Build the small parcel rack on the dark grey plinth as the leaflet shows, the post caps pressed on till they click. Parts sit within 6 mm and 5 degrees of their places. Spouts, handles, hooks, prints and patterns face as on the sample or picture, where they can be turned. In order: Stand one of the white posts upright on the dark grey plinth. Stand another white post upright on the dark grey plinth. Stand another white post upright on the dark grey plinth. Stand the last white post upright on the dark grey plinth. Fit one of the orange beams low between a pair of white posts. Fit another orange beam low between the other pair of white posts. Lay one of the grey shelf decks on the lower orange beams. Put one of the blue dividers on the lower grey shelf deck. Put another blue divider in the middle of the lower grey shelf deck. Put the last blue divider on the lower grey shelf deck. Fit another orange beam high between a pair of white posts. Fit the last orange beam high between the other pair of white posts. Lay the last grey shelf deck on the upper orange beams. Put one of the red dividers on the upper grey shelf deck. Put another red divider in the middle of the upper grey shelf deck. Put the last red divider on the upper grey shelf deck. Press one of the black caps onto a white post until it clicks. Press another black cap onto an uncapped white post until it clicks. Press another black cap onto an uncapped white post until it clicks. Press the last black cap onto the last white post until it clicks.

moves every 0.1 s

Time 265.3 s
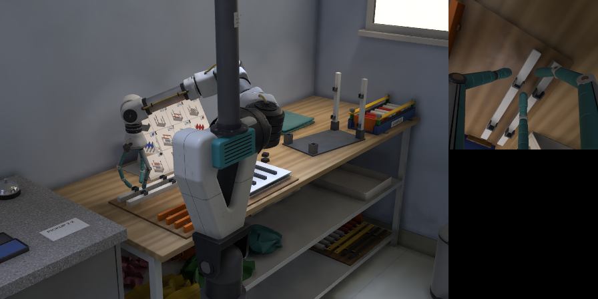C520 R417707736501600501426501567044t500471700i525514699m475514699e501602716

R477530484500500502500
R488523492
R497514497
hold
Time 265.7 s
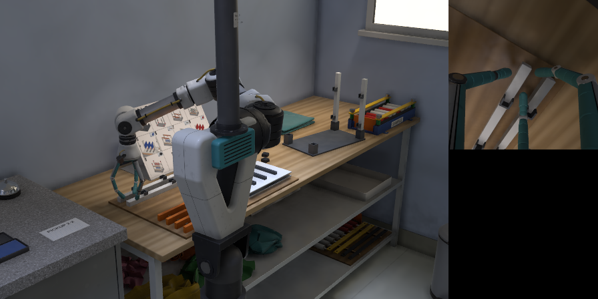C520 R411716732500600500426500567044t500471700i525514699m475514699e495608715

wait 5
R500498499
hold
hold
R500500499
R500502499500499500500
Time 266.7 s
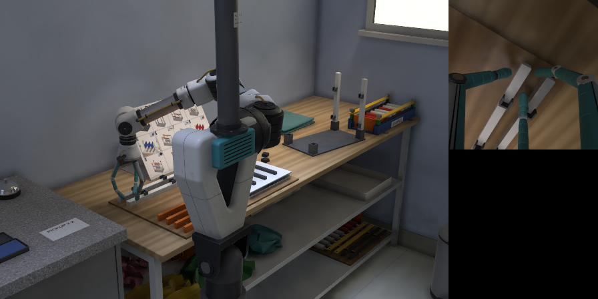C520 R411716733500600500426499567044t500471700i525514699m475514699e495608715

R500503499
R500504499
R500505499
R500505499
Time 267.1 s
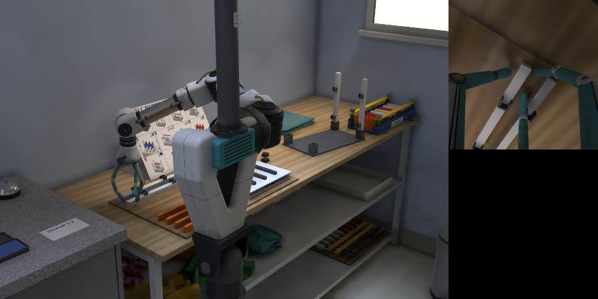C520 R411718733500600500425500566044t500471700i525514699m475514699e495609715

R500505499
R500505498
R500505498
R500505499
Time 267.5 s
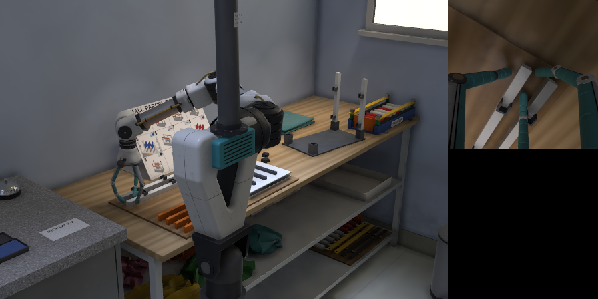C520 R411720733500600500425500566044t500471700i525514699m475514699e494610715

R501505499
R501505499
R501504498
R500503499
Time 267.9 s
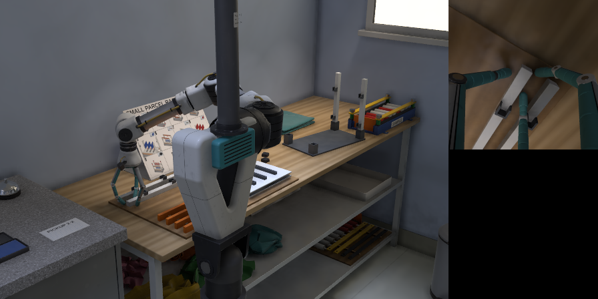C520 R411722733500600500425500566044t500471700i525514699m475514699e494611715

R500502498
R500499499
hold
hold
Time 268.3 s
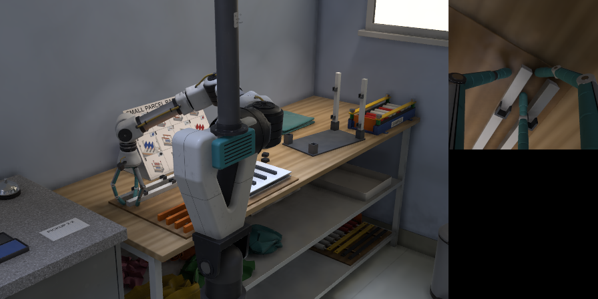C520 R411722733500600500425500566045t500471699i525514699m475514699e493612715

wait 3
R500499498500500500500t500501500m501500500
Rt500505500i496498500m504498500
hold
Rt500505500i496498500m504498500
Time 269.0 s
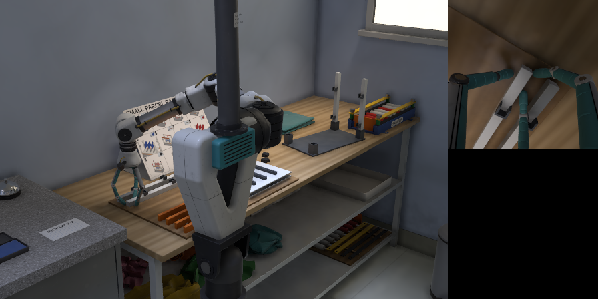C520 R411722733500600500425500566036t500475700i521513699m479513699e493612715

Rt500505500i496498500m504498500
Rt500505500i496498500m504498500
Rt500505500i496498500m504497500
Rt500505500i496498500m503497500
Rt500500499i496497500m500499500
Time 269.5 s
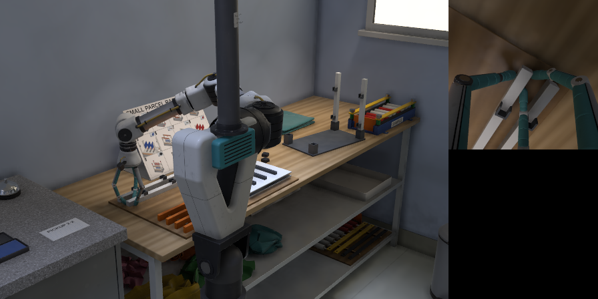C520 R411722733500600500425500566026t500480700i516511700m483510700e493612715

Ri496497500m499500500
Ri496496500
Rt500499500i496497500
Ri495496500
hold
Ri495496499
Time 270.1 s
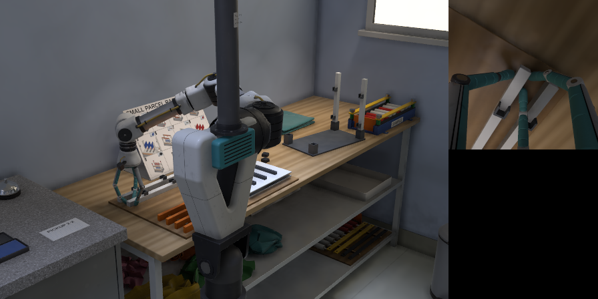C520 R411722733500600500425500566025t500477699i512508700m482510700e494612715

Ri495496499
Ri495496499
Ri495496500
Ri499499500
Rt500510497i489492495m512493496
Rt500522492i474484486m527485488
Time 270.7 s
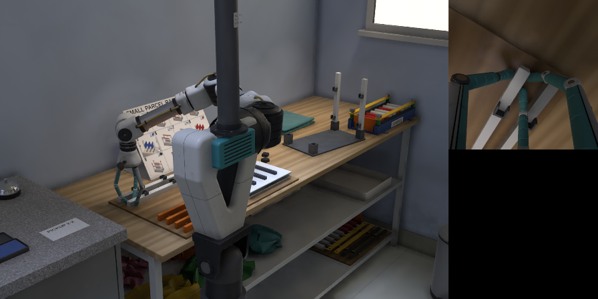C520 R411722733500600500425500566020t500477699i508507700m485508699e494612715

Rt500533487i462476476m537479480
Rm529480483
Rt500531488i467475479m528480484
Rm528480484
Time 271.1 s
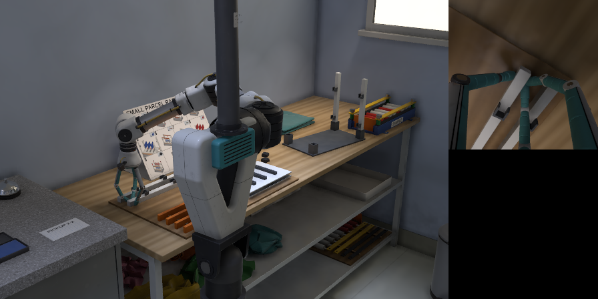C520 R411723733500600500425500566011t500480698i502507697m494507695e494612715

hold
hold
R500499499
hold
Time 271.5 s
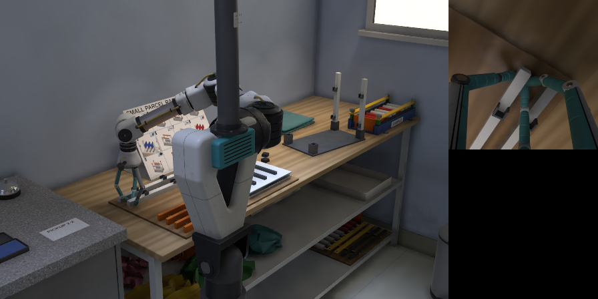C520 R411723733500600500425500566011t500480698i501507697m494506695e494612715

hold
R501499498
R501500498
hold
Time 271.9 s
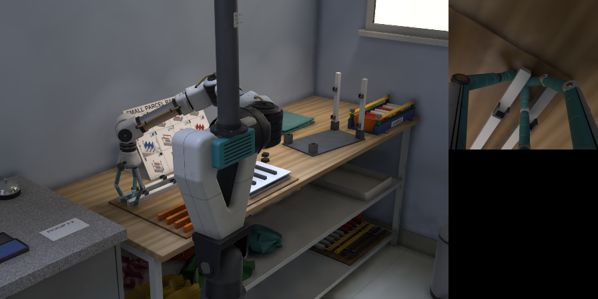C520 R411723733500600500425500566011t500480698i501507697m494507695e493612715

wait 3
R501494499
R501485500
R502468501
R504453503i469474478
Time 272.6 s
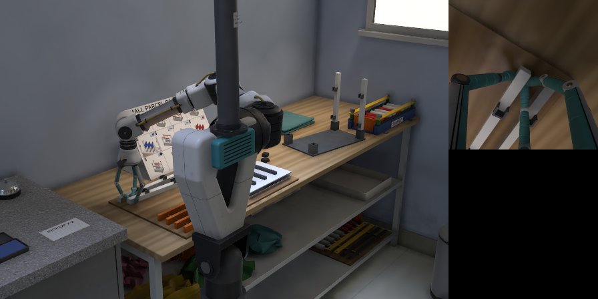C520 R411721733500600500425500566011t500480698i501507697m494507695e495610715

R507441506501500498500e512472501
R509435508502500497500e510468499
R512433512504500496500
R515434514505500495500i468476479
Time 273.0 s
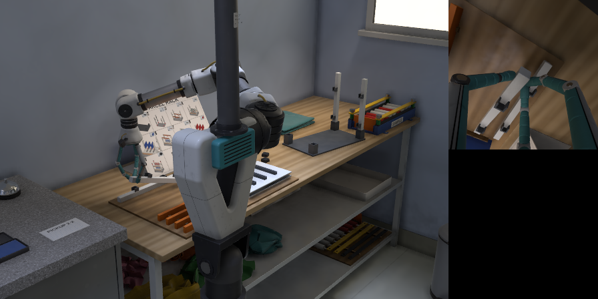C520 R414699736502600502425500566011t500480698i501507697m494506695e499600715

R518436518507500494500
R519437521509501492500e505472495
R521440523510501490500e500473494
R523442524512500489500e497472493
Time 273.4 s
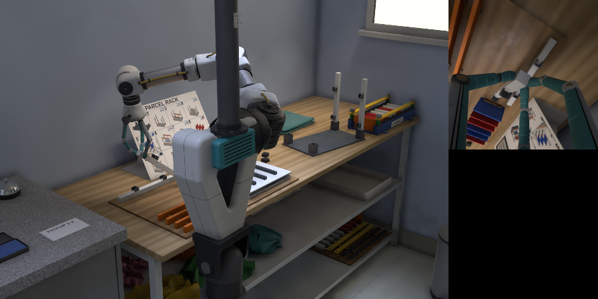C520 R421678744509599511425500566011t500480698i500507697m493506696e502590714

R524443525513500488500
R525444526515500487500
R522442523515500486500
R518440518515500486500e489476489
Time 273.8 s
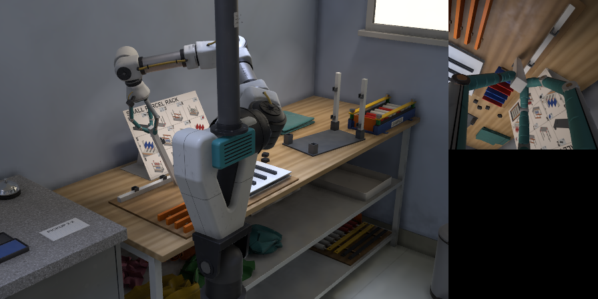C520 R430659754523594526425500566011t500480698i500507697m493506696e502582712

R516437514513500488500e490474488
R516437513510500491500
R526446520503500497500
R537460529495500504500
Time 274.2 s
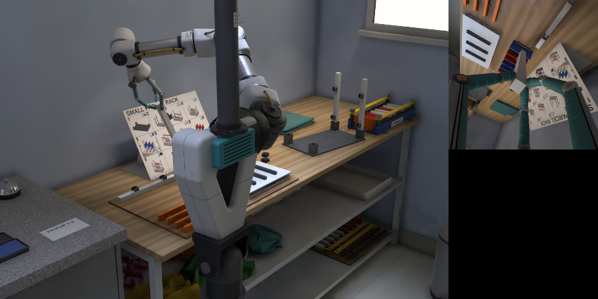C520 R436639761532587536425500566011t500480698i500507697m493506696e502574708

R547475536488501510500
R551487538485501514500e544510510
R550493538484500515500e540512508
R548496537484500515500e530513507
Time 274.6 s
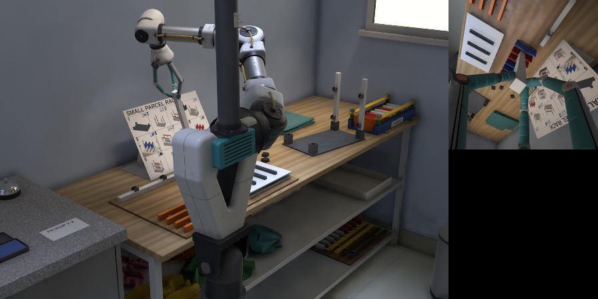C520 R451634773520596521425501566011t500480698i500507697m493506696e517576711

R545497534484500515500e521514506
R541497531486500513500e510513505
R533498524489500510500e501511504
R523498516493500507500e496508503
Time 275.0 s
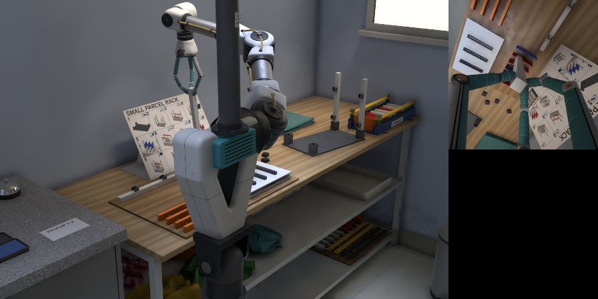C520 R465634783504600504425500566011t500480698i500507697m493506696e523580713

R512498507496500504500e495504501
hold
hold
hold
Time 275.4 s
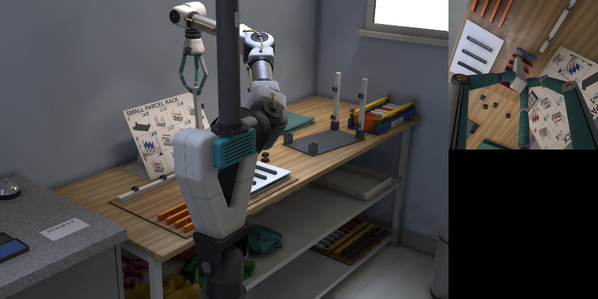C520 R467634785500600500425500566011t500480698i500507697m493506696e523580713

hold
B500498500
B500494500
B500488500
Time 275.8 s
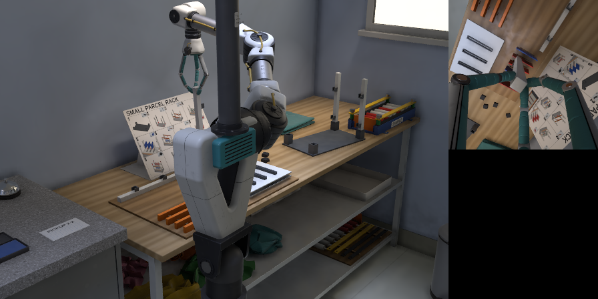C520 R467634786500600500425500566011t500480698i500507697m493506696e523580714

B499481500
B499474500
B499468500
B499462500
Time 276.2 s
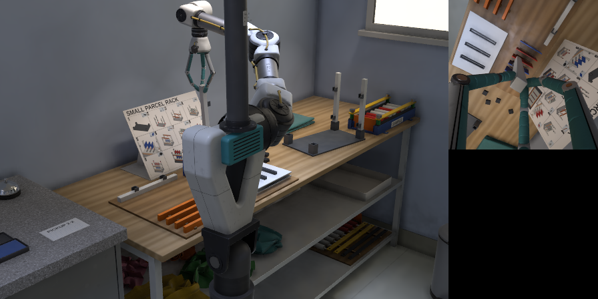C520 R475634793500600500425500566011t500480698i500507697m493506696e530581721

B498457500
B498453500
B498449500
B498445500
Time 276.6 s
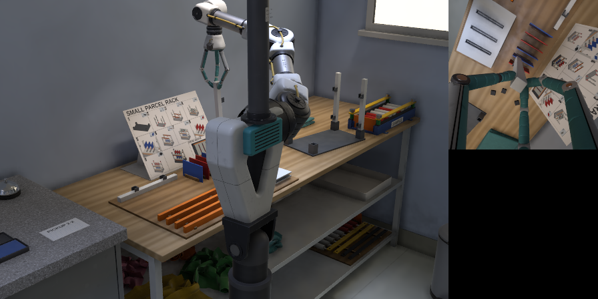C520 R487634807500600500425500566011t500480698i500507697m493506696e544581736

B498442500
B498439499
B497437499
B497435500
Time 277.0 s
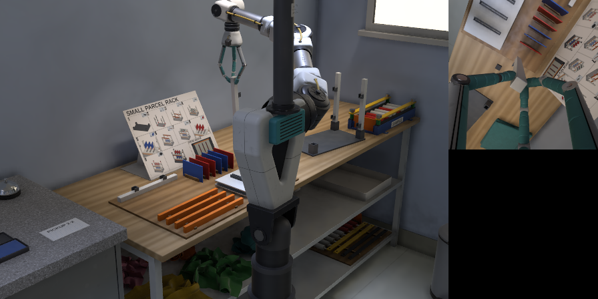C520 R506634828500600500425500567011t500480698i500507697m493506696e561580756

B498434500
B498434500
B498435500
B497436500
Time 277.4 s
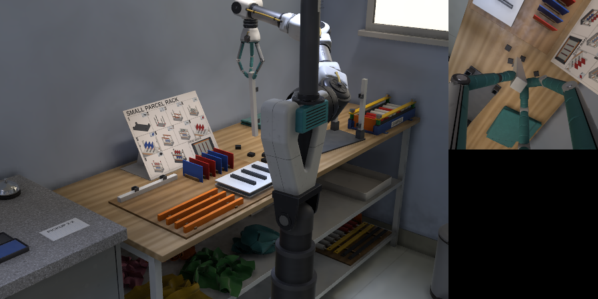C520 R523634847500600500425500567011t500480698i500507697m493506696e580580777

B497438499
B498441499
B498444500
B498448500
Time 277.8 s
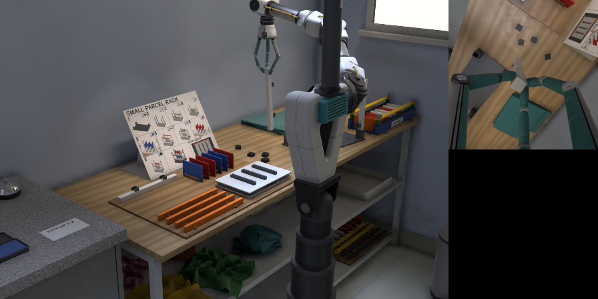C520 R541634867500600500425500567011t500480698i500507697m493506696e598580796

B498452500
B499457500
B499462500
B499467500
